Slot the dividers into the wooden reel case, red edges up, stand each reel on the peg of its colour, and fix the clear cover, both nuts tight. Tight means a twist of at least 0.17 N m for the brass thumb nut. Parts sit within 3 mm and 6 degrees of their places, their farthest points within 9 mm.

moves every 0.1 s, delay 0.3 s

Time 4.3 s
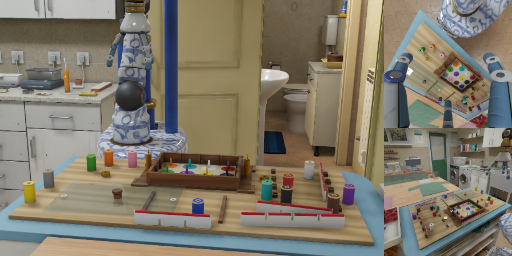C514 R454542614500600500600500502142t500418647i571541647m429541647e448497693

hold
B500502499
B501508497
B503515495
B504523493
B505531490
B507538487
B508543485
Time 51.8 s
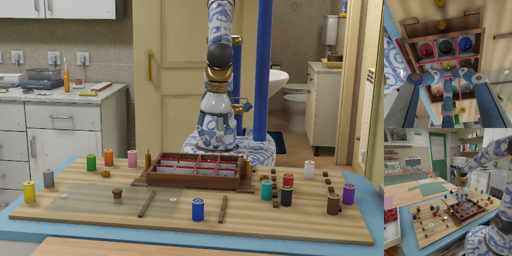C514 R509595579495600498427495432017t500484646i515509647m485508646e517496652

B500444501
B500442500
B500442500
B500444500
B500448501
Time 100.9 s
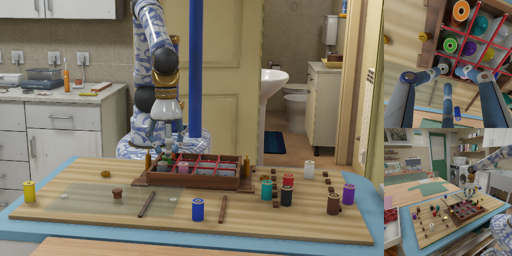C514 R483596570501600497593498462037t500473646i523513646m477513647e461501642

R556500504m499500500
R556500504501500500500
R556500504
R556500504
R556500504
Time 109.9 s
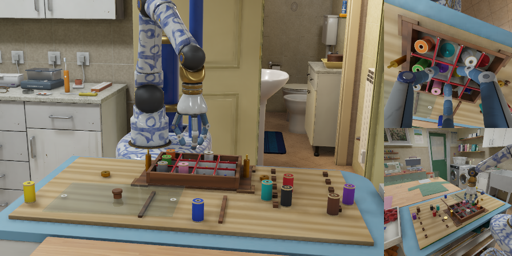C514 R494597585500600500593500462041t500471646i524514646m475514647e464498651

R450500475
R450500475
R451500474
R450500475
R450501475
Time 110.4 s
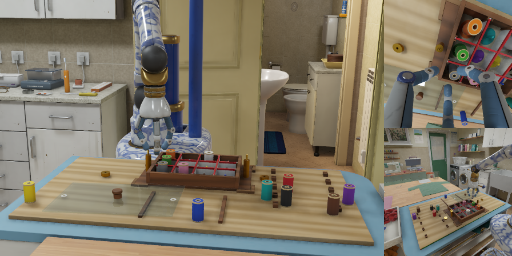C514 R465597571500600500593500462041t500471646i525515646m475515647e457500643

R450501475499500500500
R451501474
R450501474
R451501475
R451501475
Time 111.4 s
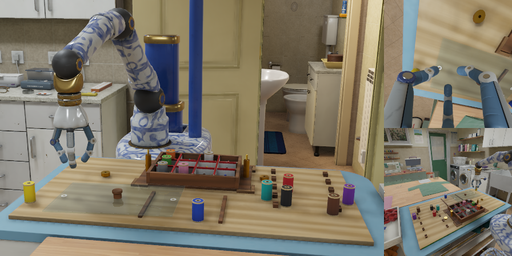C514 R412598545500600501593500462041t500471646i525515646m475515647e437518618

R472507485
R483506491
R492505496
R497503498
hold
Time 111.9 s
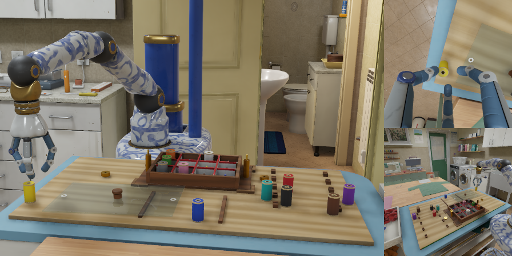C514 R394601535500600501593500463041t500471646i525515646m475515647e428532608

R500500500
hold
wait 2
R501505499
R502511498500500499500
R502515498
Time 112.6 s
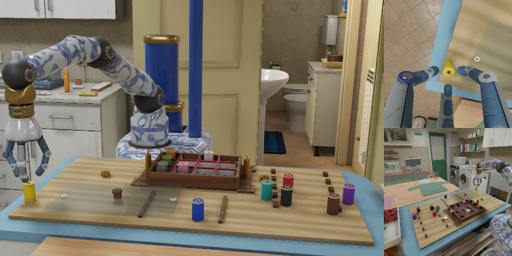C514 R391602534500600500593500462041t500471646i525515646m475515647e426534607

R501515499t500502500i499499500m502499500
R500511499t500508500i494496500m507496500
R500505500t500511500i491494500m510494500
R500502500t500508500i493496500m507496500
R500500500t500504499i494497498m506496498
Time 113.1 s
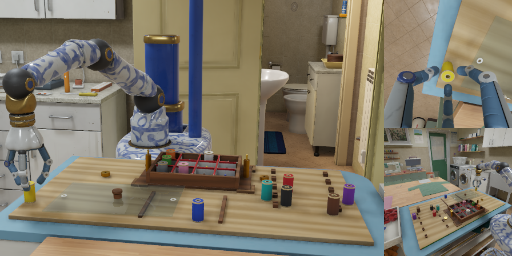C514 R392609533501600500593499463037t500474646i523514646m477514647e426536606

Rt500509495i487493493m513493493
Rt500515492i481489488m519489488
Ri481489489m519490489
hold
R500498500
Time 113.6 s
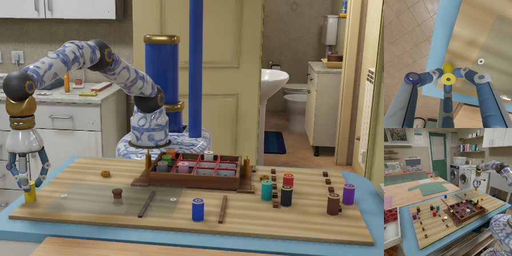C514 R392609533501600500593499463022t500481646i517510646m483509646e426536606

R501493501
R504486502
R514476506
R525470510
R537470515
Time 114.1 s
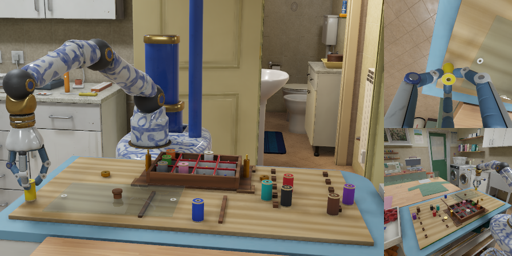C514 R392607533501600500593499462021t500482645i517510645m484509645e426535606

R546476518
R550483520
R552487521
R553491521
R553493521501500500500
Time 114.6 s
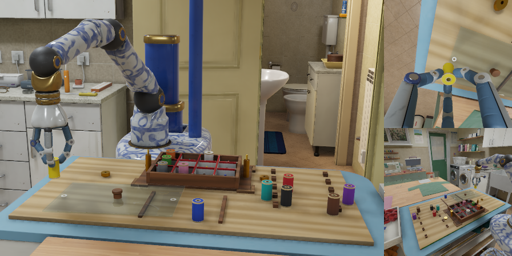C514 R412594541500600499593499462021t500482645i517510645m484509645e437518617

R552495521
R552496521
R553498521
R553499521
R553499521i482488490m518492491
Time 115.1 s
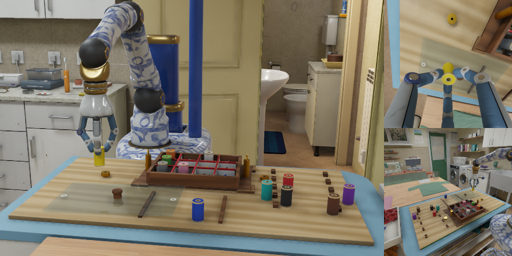C514 R439590552500600499593500462021t500482645i517510645m484509645e450506630

R552499521
R552499521
R552499521
R552500521
R553501521
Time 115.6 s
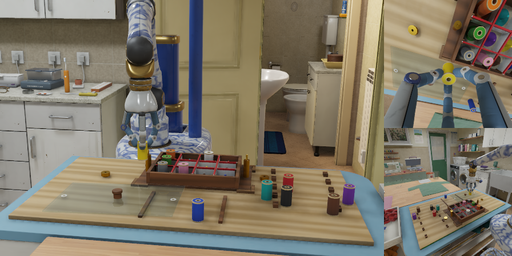C514 R464590562500600499593500462021t500482645i518509646m484509645e457502638

R553503521500499500500
R551505520
R546509519
R539514516
R527516511
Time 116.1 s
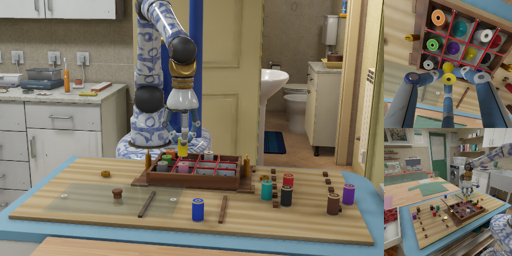C514 R495591573499600499593500463021t500482645i518509646m485509645e465500643

R515515506
R506510502
R501505501
Ri480489489
hold
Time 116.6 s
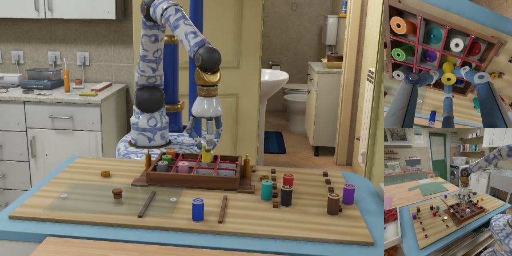C514 R507598578500600499593500463021t500482645i518509646m485509645e468501641

hold
R500500500
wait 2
R499502500500500499500
R499505500499500499500
R498506500499500499500
R499507500499500499500
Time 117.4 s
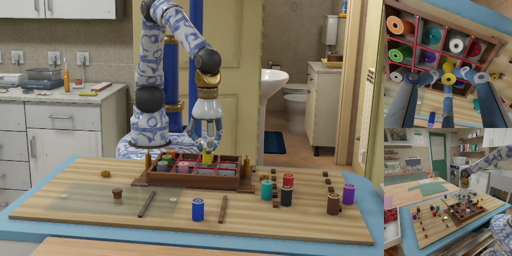C514 R508599578500600499593500463021t500482645i517509646m484509645e468501641

R499509500
R500511500
R500512501
R500512500
R500508500
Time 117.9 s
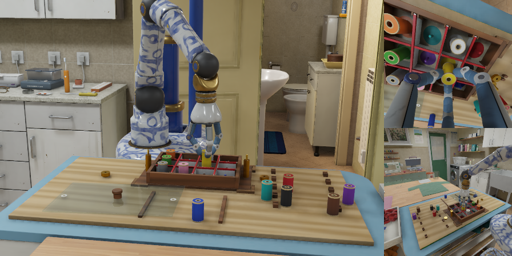C514 R507603578502600498593498463021t500482645i517509646m484509645e468502640

R500504500
hold
hold
R500500500
hold
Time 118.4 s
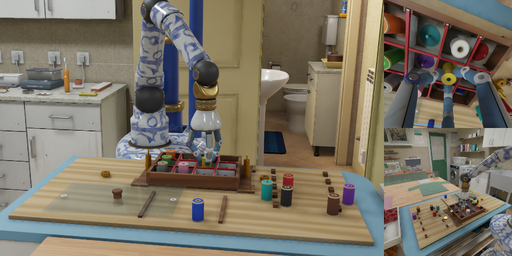C514 R507608578502600498593498463021t500482645i517509646m484509645e469503638

Rt500510496i485492492m513493494
R500500500t500503499i495497498m505498498
R500501500t500499500i501500500m500501500
Rt500499500i501501500m499501500
Rt500498500i501501500m499501500
Rt500498500i502501500m498501500
R500499500t500497500i502501500m498501500
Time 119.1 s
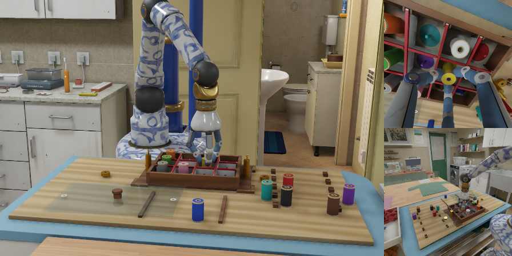C514 R507608578502600498593498463025t500480646i519510646m483510646e469503638

R500494500
R500488500t500498500i501501500m497502500
R499479500t500498500i501501500
R499473500m497501500
R500475500t500498501
R500483500
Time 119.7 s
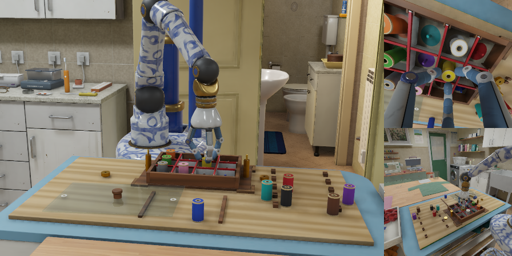C514 R507603578502600498593498463032t500476646i521512646m480512646e468502640

R500490499
R500495500
R500498500
R500499500
hold
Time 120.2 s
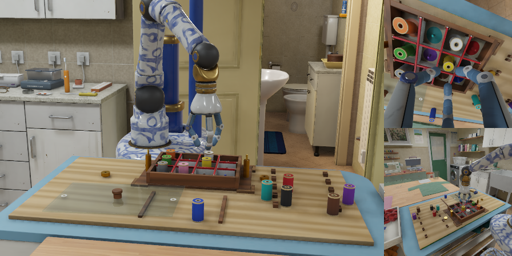C514 R507595578502600498593498463035t500474647i522512646m478513646e467500643

hold
B500502500
B500507500
B500515500
B500523500
B500530499
B500537499
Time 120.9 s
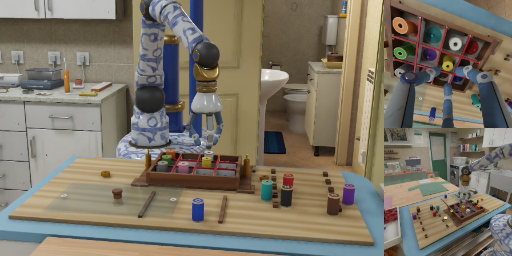C514 R508595578502600498593498463035t500474647i522512646m478513646e468500643

B500542500
B500546500
B500549499
B500550499
B500550500
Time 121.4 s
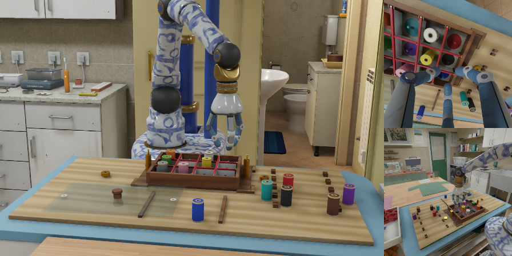C514 R527595575502600498593498463035t500474647i522512646m478513646e489500640

B500549500
B500547499
B500543499
B500538499
B500532500
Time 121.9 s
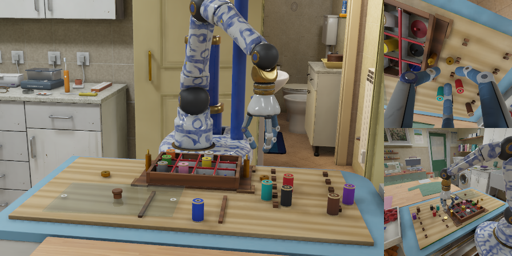C514 R549595571502600498593498463035t500474647i522512646m478512646e510500636

B500526500
B500518500
B500510500
hold
hold
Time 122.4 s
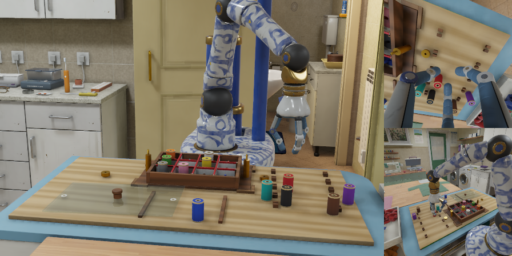C514 R568595568501600498593498462035t500474647i522512646m478513646e528500633

hold
hold
hold
R496500496
R492500490t500497500i503502501m498502501
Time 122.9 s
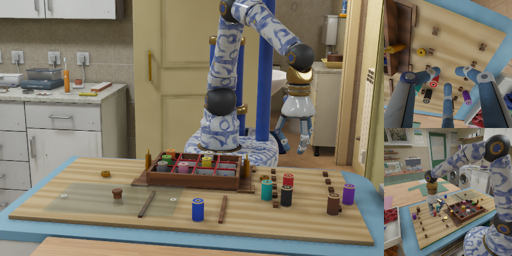C514 R570595567502600498593498462035t500474647i522512646m478513646e531500633

R484500481m497502501
R477500473
R472500466501500501500
R469501462i501501500
R467502461
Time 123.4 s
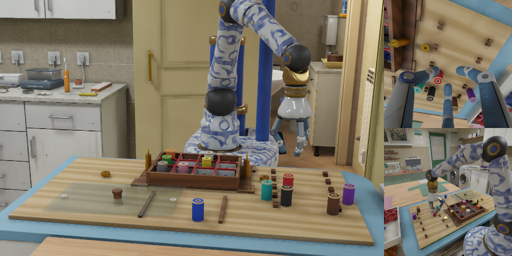C514 R564595560502600498593498463040t500472647i524514647m476514647e530502629

R467504462500500500500
R472509467
R479513474500500501500
R487513484
R493512492
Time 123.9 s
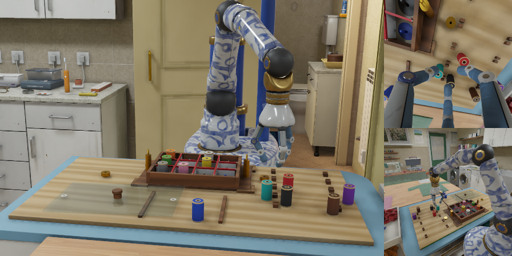C514 R548597541501600500593499463042t500471647i525515647m475514647e526508615

R497509497
hold
R501501500
R501500501
hold
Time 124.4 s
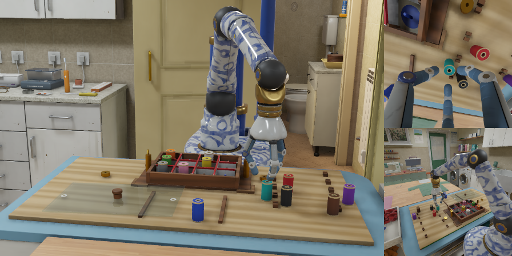C514 R544602536500600500593500463042t500471647i525515647m475514647e525511610

hold
hold
R501506500
R502511501
R502515501
R501515500t500503500i497498500m503498500
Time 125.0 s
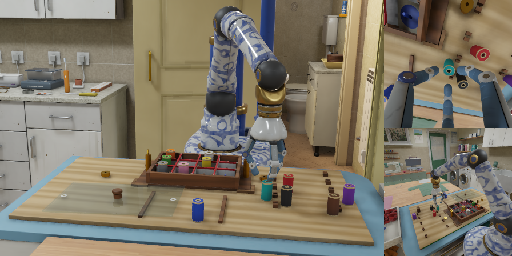C514 R544602537500600500593500463042t500471647i525515647m475514647e525511610

R500511500t500509500i492495500m508495500
R500506500t500506499i496498499m504498499
Rt500506498i492495497m508495497
Rt500502500i497499500m503499500
Rt500503501i497498501m503498501
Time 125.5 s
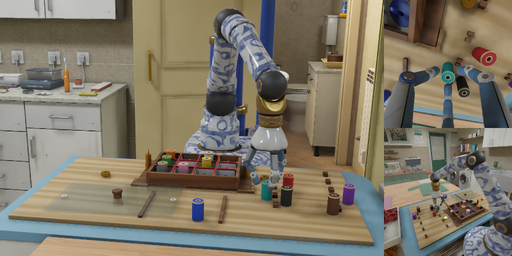C514 R545609537500600500593500463032t500476647i521512647m479512647e525513608

Rt500501500i498499500m502499500
Rt500507496i490494494m510494494
Rt500513493i483490489m517490489
R500499500t500514493i482490489m518490489
R500492501m517492490
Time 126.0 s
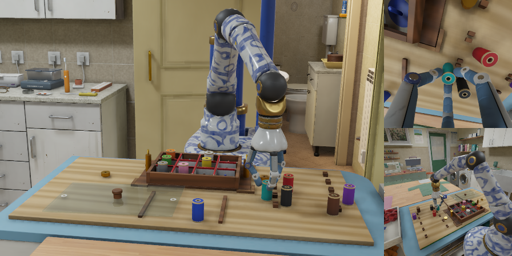C514 R545609537500600500593500463025t500479647i518510647m482510647e525513608

R498484503m517492491
R491473510
R484466518
R475467528
R468474536
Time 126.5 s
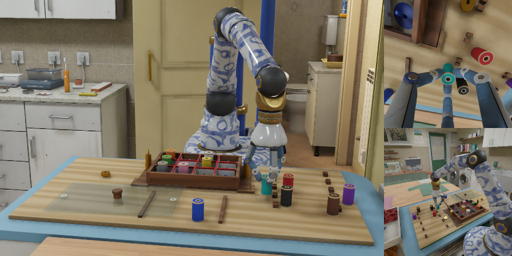C514 R544605538500600500593500463021t500481645i517509645m484508645e525512609

R463482541
R462489543
R461494544
R461497544
R461499544
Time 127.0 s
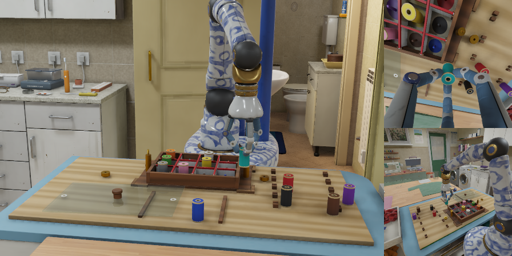C514 R529591555500600499593499463021t500481645i517509645m484508645e521502628

R461500545
R461501545
R461503544
R464509540i483490490m517493491
R470515534501500501500
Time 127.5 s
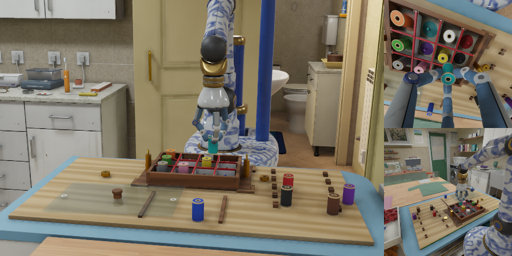C514 R510590578501600499593499463021t500481645i517509645m484508645e522496650

R480518523
R489517512
R495512505
R498507502
hold
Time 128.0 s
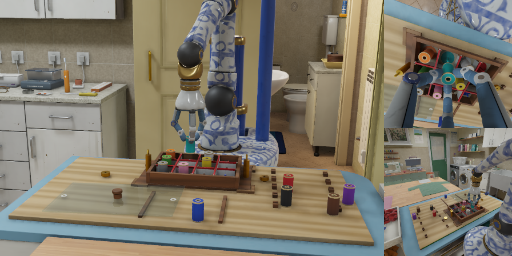C514 R495597595501600499593499463021t500481645i517509645m484509645e524496660

hold
hold
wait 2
R501502500
R502504501
R502506502
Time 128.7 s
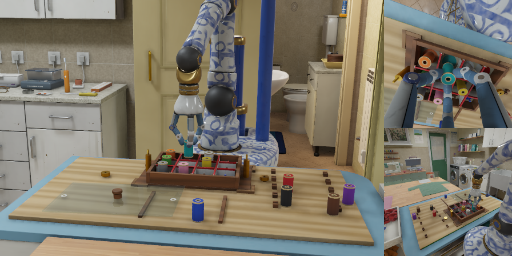C514 R494599595500600500593500463021t500481645i517509645m484509645e524496659

R502507501501500500500
R501509500
R500511500
R500512501
R500512501
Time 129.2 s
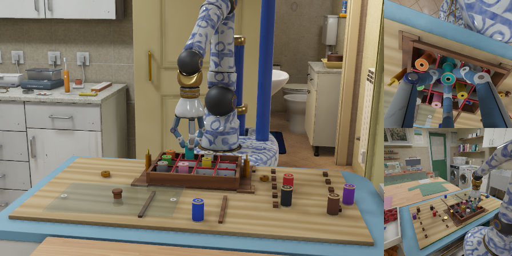C514 R495603596500600501593500463021t500481645i517509645m484509645e523496657

R500508500
R500504500
hold
hold
hold
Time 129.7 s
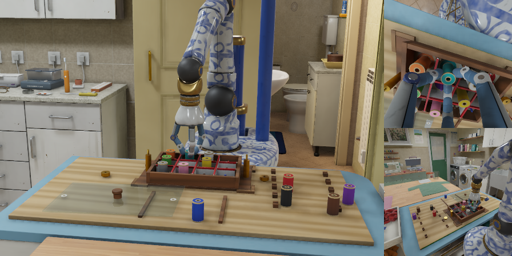C514 R495608596500600501593500463021t500481645i517509645m484509645e521496655

R500500500t500507497i491494496m509497496
R500501500t500501500i499500500m501500500
Rt500499500i501500500m499500500
Rt500498500i501501500m499500500
Rt500498500i501501500m498501500
R500499500t500498500i502501500
R500494499m498501500
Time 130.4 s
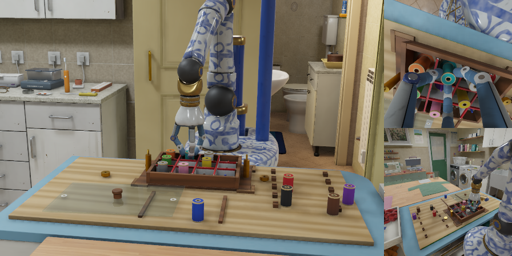C514 R495608596500600501593500463025t500479646i518510646m483509646e521496654

R502487498t500499500m498501500
R507476495t500498500i502501500m498502500
R515469490t500496501i503502501m496503501
R526472482t500495501i504503501m495503501
R536479475m496503501
R542488471
